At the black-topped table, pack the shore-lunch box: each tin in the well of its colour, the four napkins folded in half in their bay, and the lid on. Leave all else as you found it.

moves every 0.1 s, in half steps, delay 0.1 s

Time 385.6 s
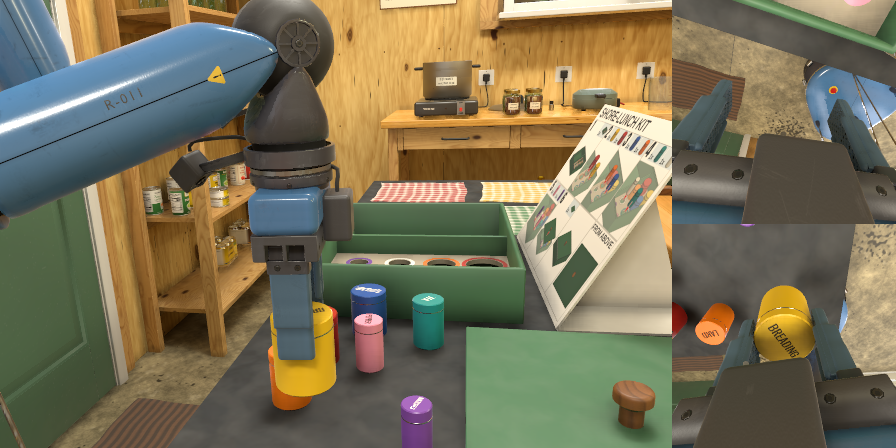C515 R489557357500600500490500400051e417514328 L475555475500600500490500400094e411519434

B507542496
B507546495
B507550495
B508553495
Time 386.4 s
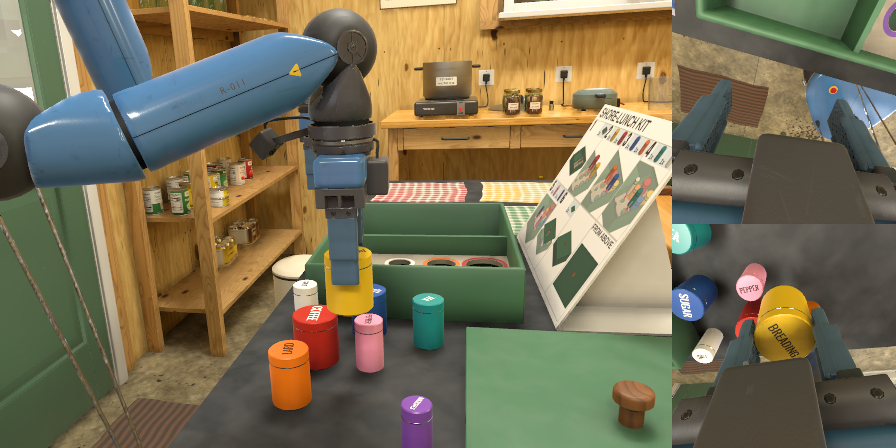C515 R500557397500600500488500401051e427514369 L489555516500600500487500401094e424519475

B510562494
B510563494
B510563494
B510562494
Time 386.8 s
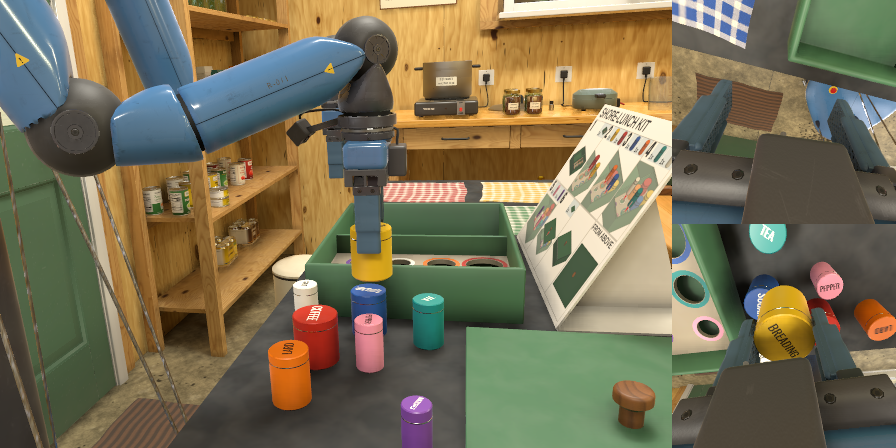C515 R508557422500600500486500401051e434514395 L499555540500600500485500401094e433519501

B509560494
B509559494
B509557495
B508554495
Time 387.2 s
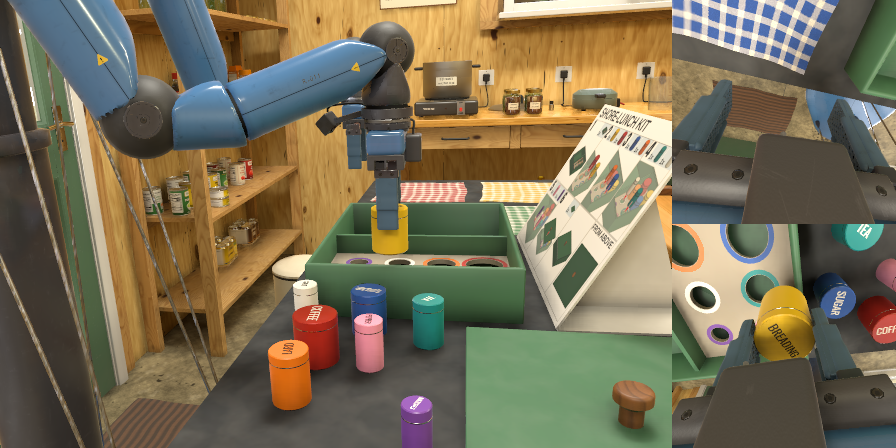C515 R515557443500600500484500401051e442514421 L508555562500600500484500401094e443519526

B508551495
B507548495
B507545496
B506540496
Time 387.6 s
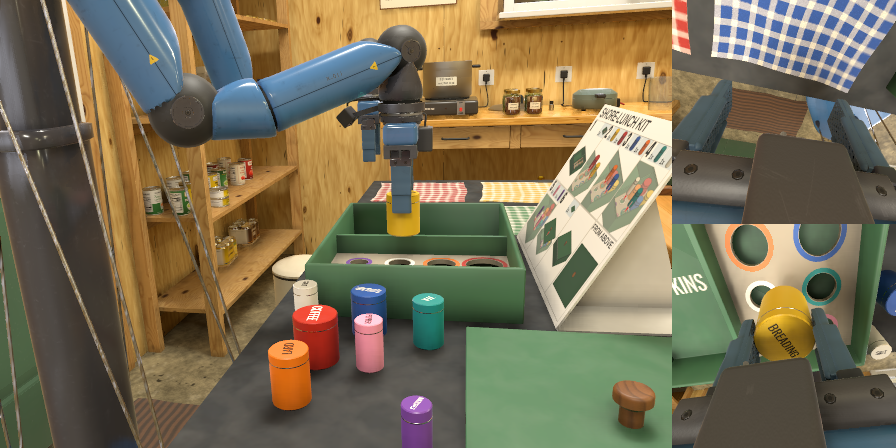C515 R523557467500600500482500402051e448514442 L518555585500600500482500402094e451519548

B506535497
B505531497
B504526498
B503520498
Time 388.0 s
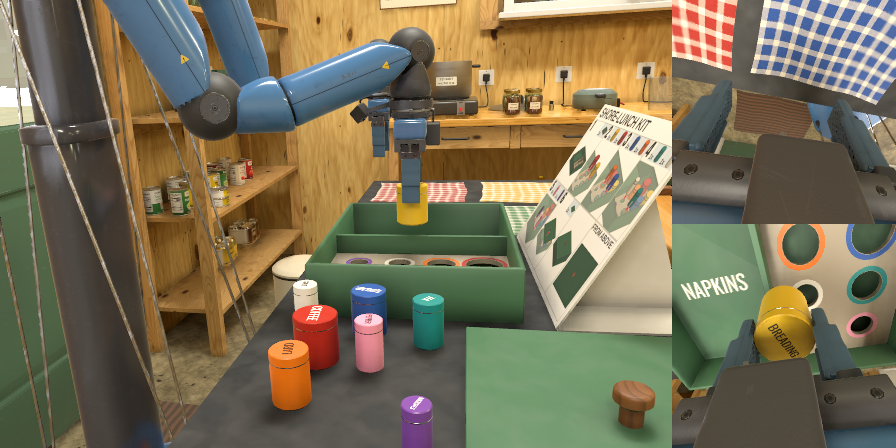C515 R528557481500600500481500402051e453514457 L525556600500600500481500402094e457519563

B502515498
B501509499
B500504500
hold
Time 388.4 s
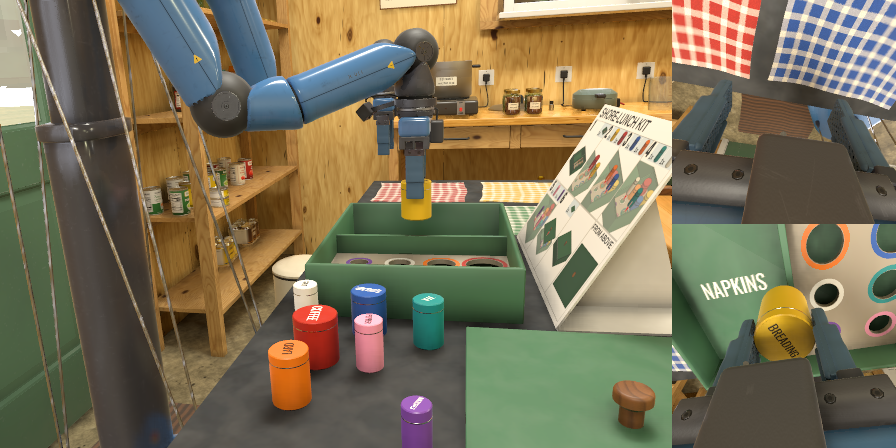C515 R531557487500600500481500402051e455514464 L528556606500600500480500402094e460519569

hold
hold
hold
hold
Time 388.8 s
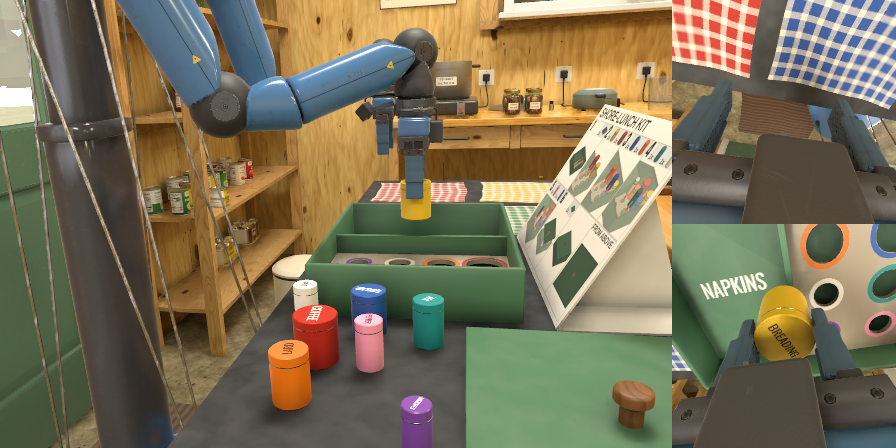C515 R530557487500600500481500402051e455514464 L527555605500600500480500402094e460519569

R507500485
R518502464
R528506444
R533508429
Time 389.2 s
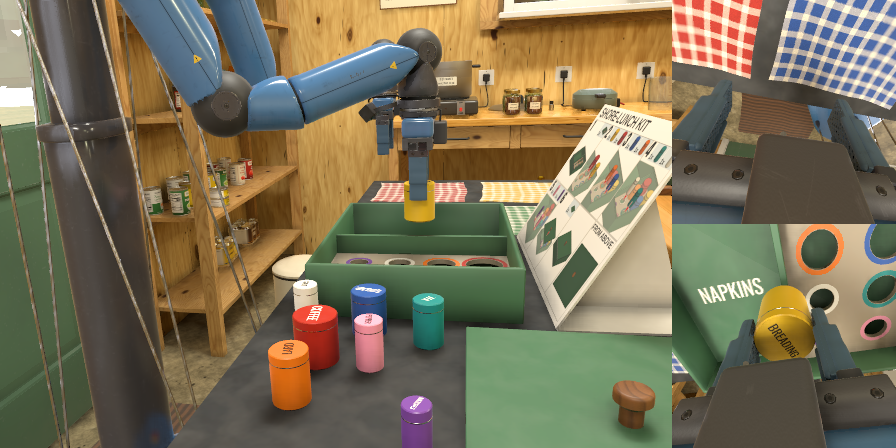C515 R532557483500600500481500402051e456513463 L528555606500600500481500402094e460519570

R535508421
R539506422
R539506424
R537508423
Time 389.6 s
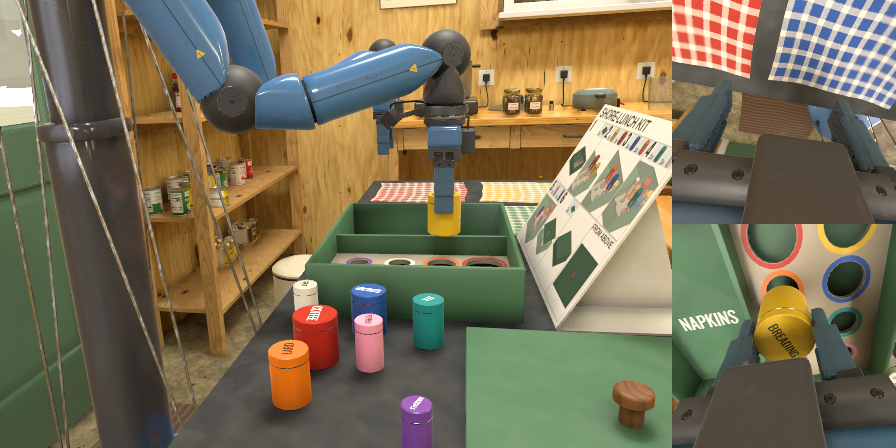C515 R540559467500600500481500402051e462511458 L528555606500600500480500402094e460519569

R537508423
R535512427
R526532443
R516550463
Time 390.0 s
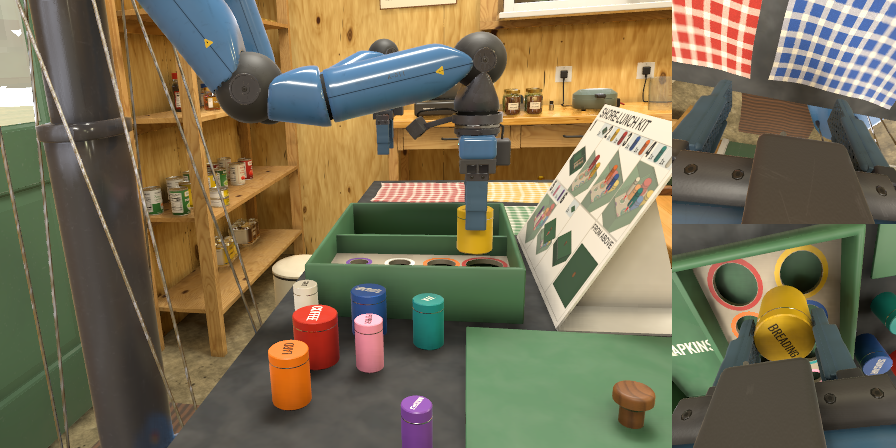C515 R549562450500600500481500402051e469507452 L528555606500600500480500402094e460519570

R507546483
R501532496
R499514502
hold
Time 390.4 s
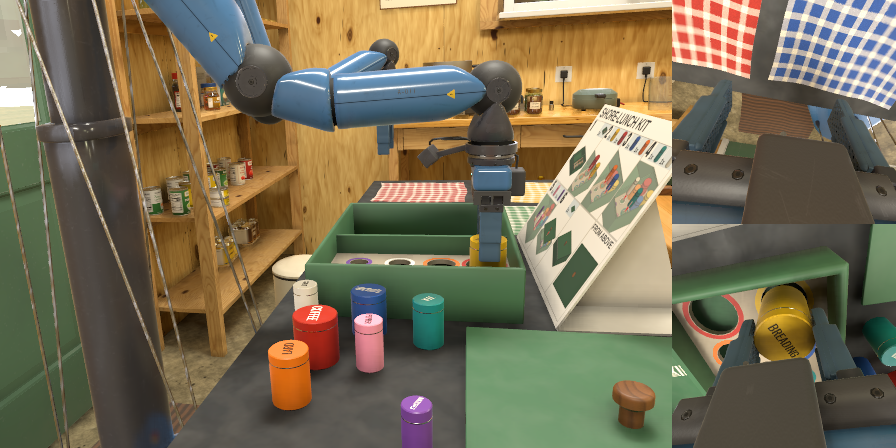C515 R551571445500600500481500402051e471505450 L528555606500600500480500402094e460519569

hold
hold
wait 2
R501500498
R499502497
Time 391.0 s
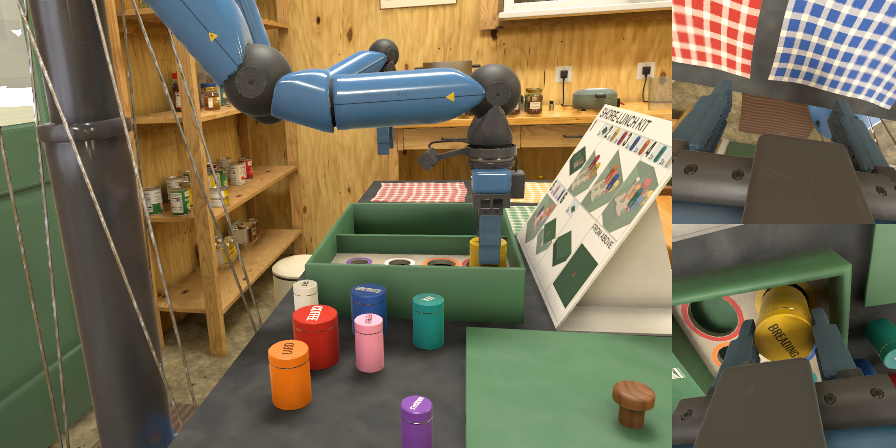C515 R551572445500600500481500402051e471505450 L528555606500600500480500402094e460519569

R499502497
R500504500
R500510500
R500514500
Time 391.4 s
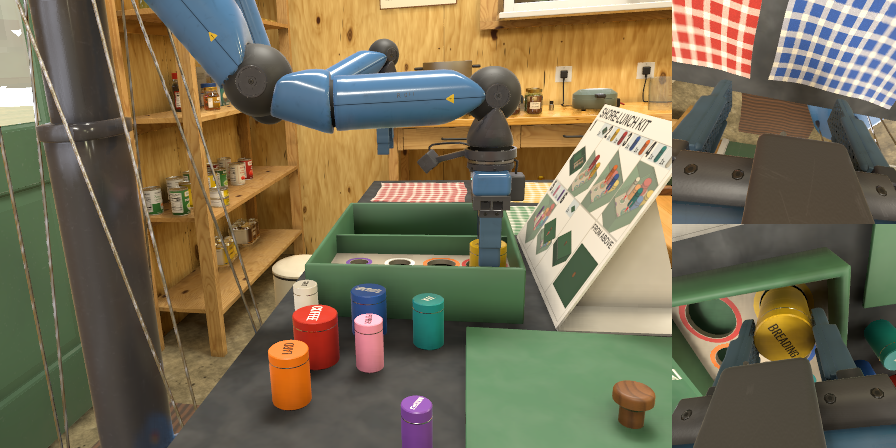C515 R551573445500600500481500402051e471505450 L528555606500600500480500402094e460519570

R500518500
R500520500
R500520500
R500516500
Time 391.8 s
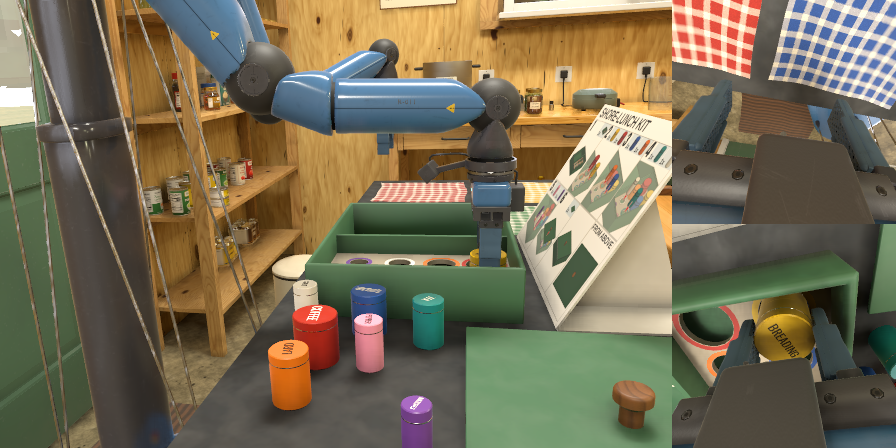C515 R551577445500600500481500402051e472505450 L528555606500600500480500402094e460519569

R498510499
hold
hold
R500500500500502500515
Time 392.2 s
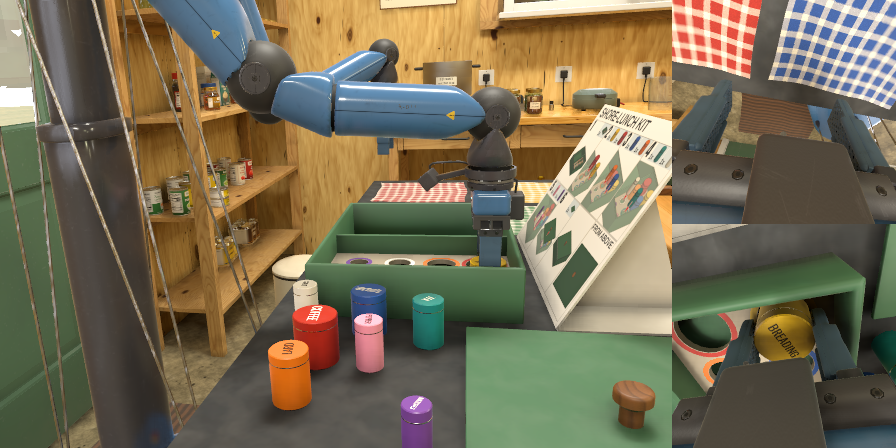C515 R551579444500600500481500402051e473504450 L528555606500600500481500402094e460519569

hold
R500500500500500500500
hold
hold
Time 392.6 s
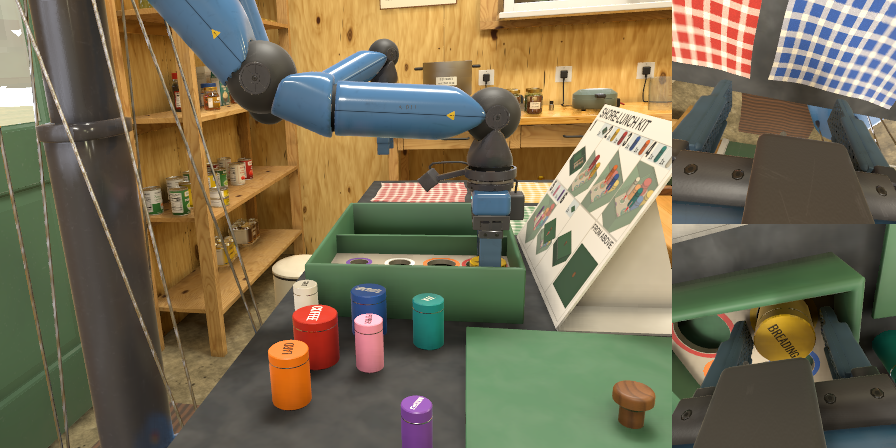C515 R551579444500600500480500402066e473504449 L528555606500600500480500402094e460519569

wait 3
R500478500
R498456499
R496440499
R493434496
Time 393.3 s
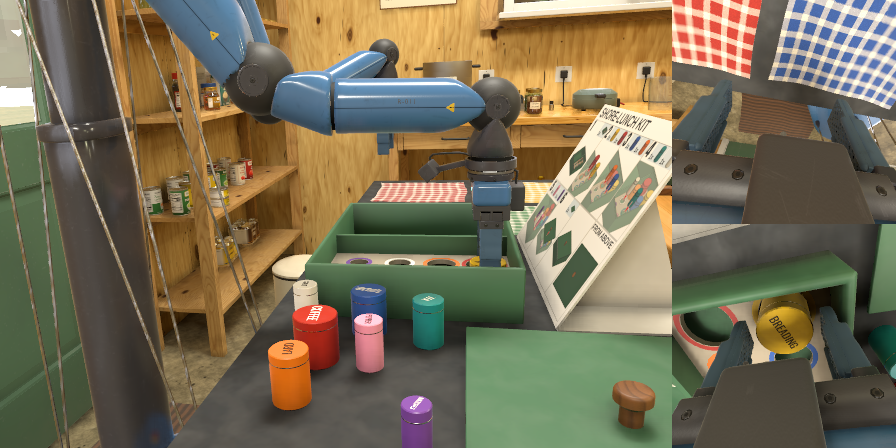C515 R551575444500600500480500402066e471505450 L528555606500600500480500402094e460519569

R480448490
R467470483
R448486471
R428496461
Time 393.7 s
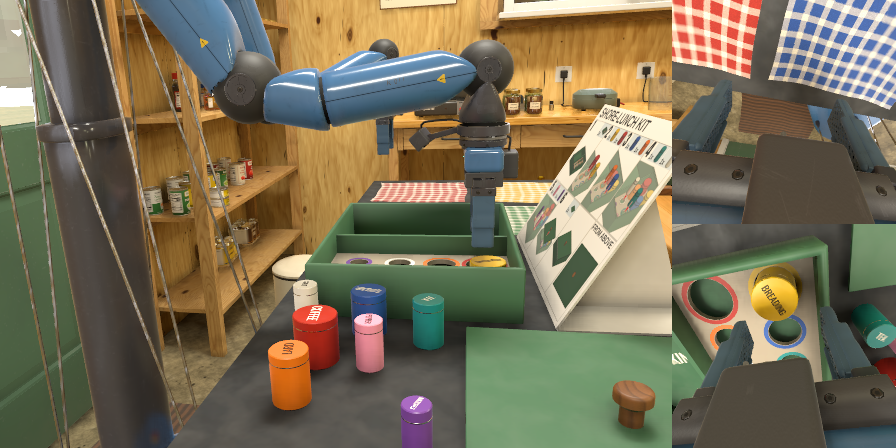C515 R547563442501600500480500402066e467508449 L528555606500600500480500402094e460519570

R416502455
R412502452
R412502452
R412502452
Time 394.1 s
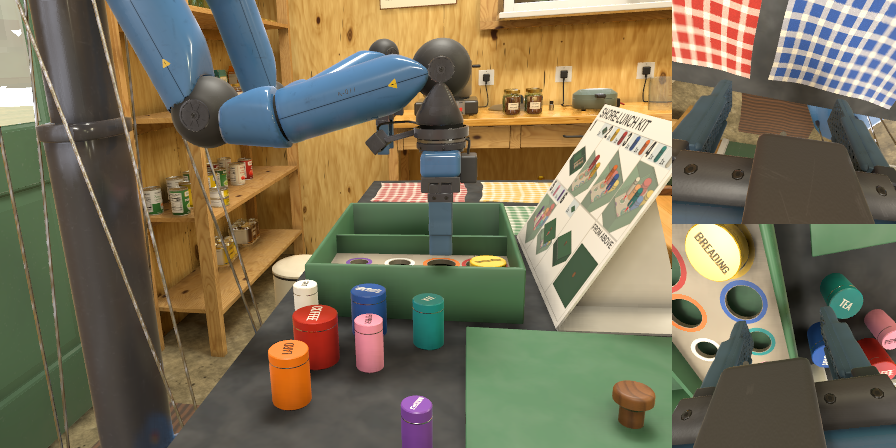C515 R532563434501600500480500402066e451516447 L528555606500600500480500402094e460519570

R412502452
R412502452
R411502451
R412502452
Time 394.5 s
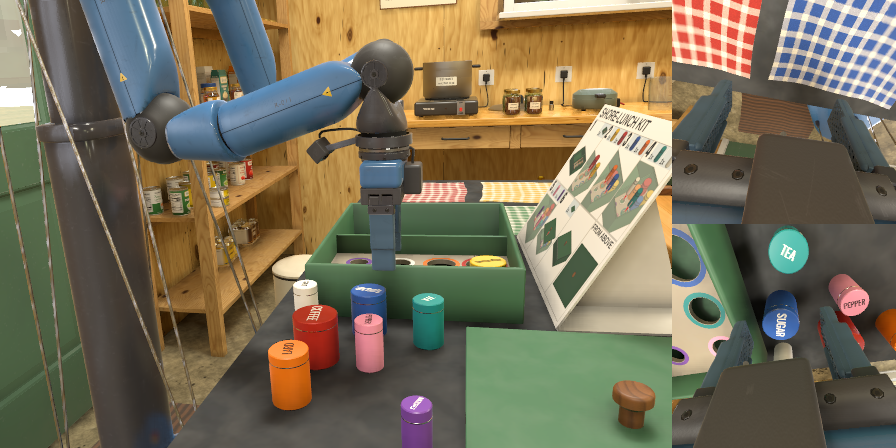C515 R510563422501600500480500402066e435520447 L528555606500600500480500402094e460519570

R421506456
R434510463
R454520473
R472534483
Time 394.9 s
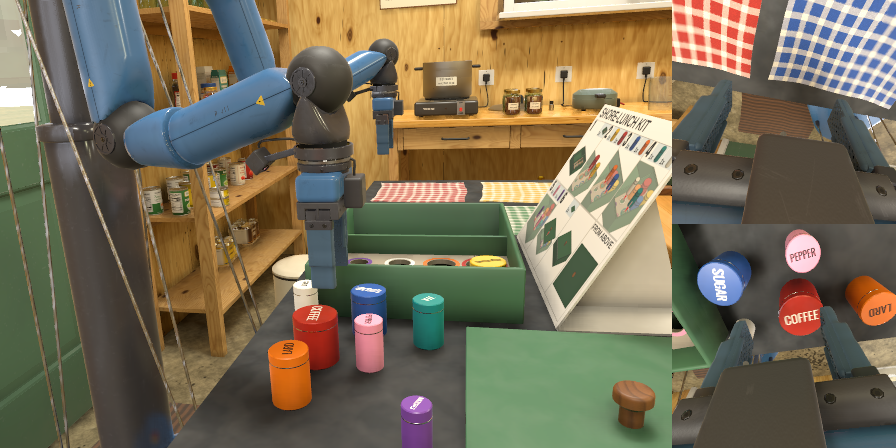C515 R492565412501600500480500402066e424522450 L527555606500600500480500402094e460519570

R486554491
R494568498
R498558499
R500538500
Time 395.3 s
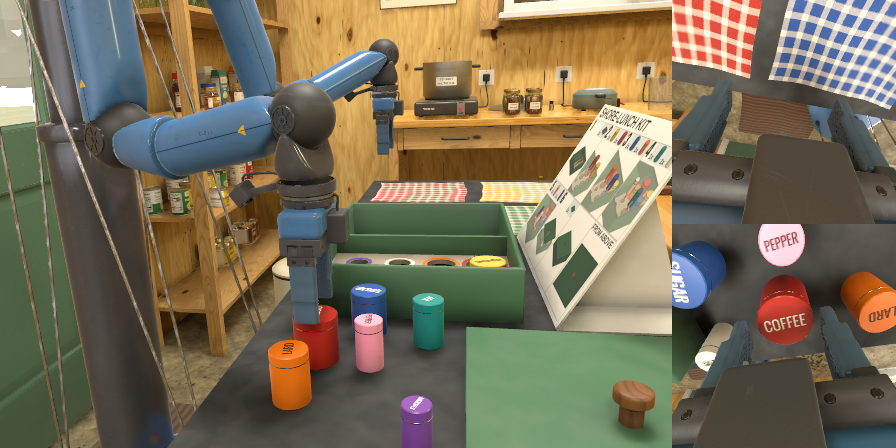C515 R488576410500600500480500402066e421522452 L528555606500600500480500402094e460519570

R500518500
hold
hold
hold
R500500500
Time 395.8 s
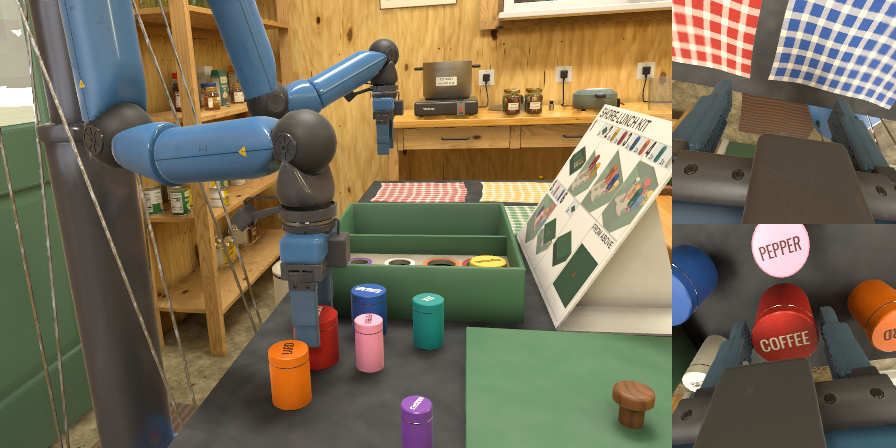C515 R488581410500600500480500402066e420522452 L528555606500600500480500402094e460519569

R500500500500500500494
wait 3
R500500500500500500494
hold
R500500500500500500494
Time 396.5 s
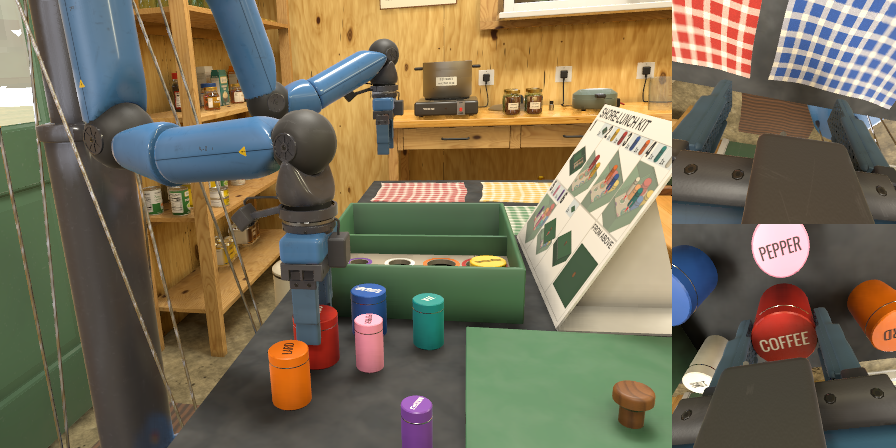C515 R488581410500600500480500402056e420522452 L528555606500600500480500402094e460519569

hold
hold
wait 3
R500478500
R500454500
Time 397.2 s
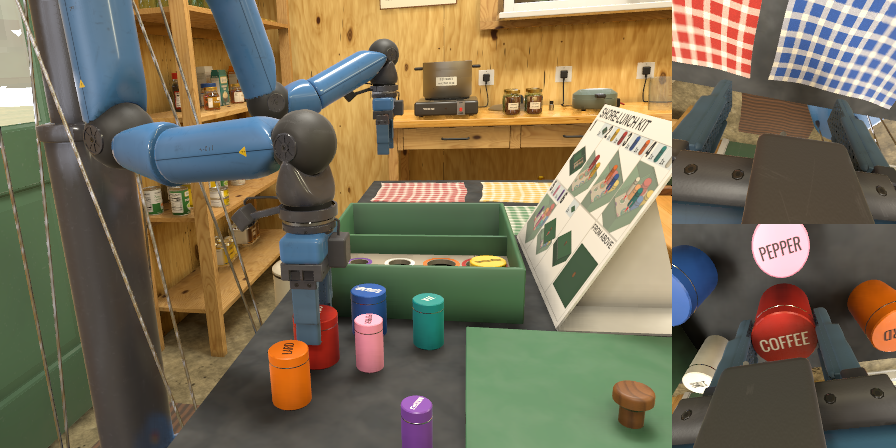C515 R488581410500600500480500402055e420522452 L528555606500600500480500402094e460519569

R500428500
R500412500
R503420503
R510442507
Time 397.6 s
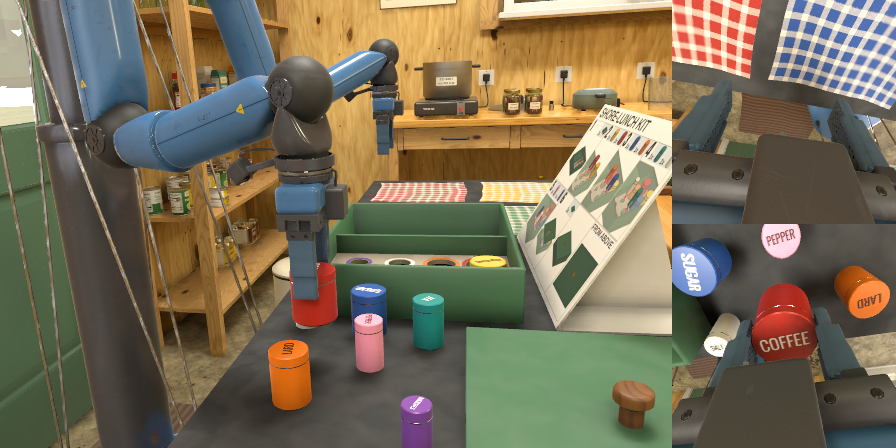C515 R489565410501600499480500402055e421522452 L528555606500600500480500402094e460519569

R522464517
R535482530
R553494546
R567498559
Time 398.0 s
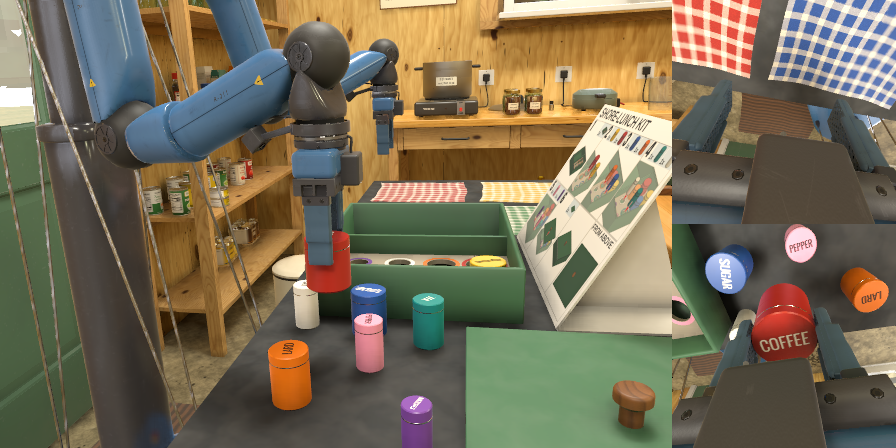C515 R495558415500600500480500402055e425522450 L528555606500600500480500402094e460519569

R576498564
R576500564
R576500564
R576500564
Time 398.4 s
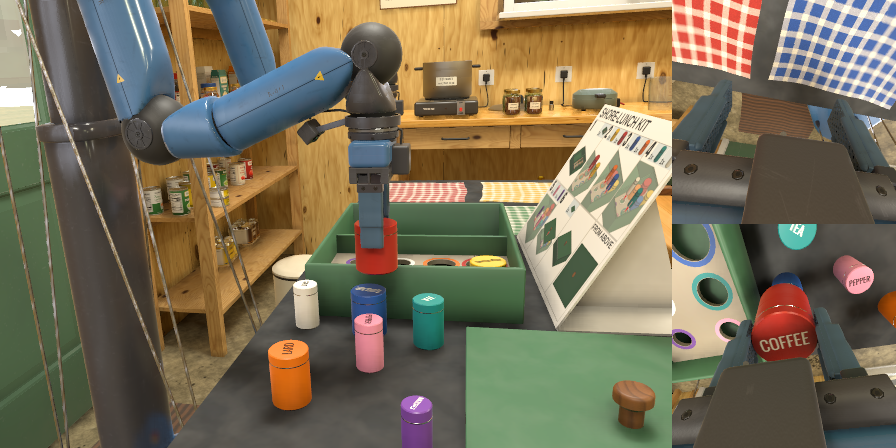C515 R511558429500600499480499402055e435521448 L528555606500600500480500402094e460519569

R574500563
R574500563
R576498564
R576498564
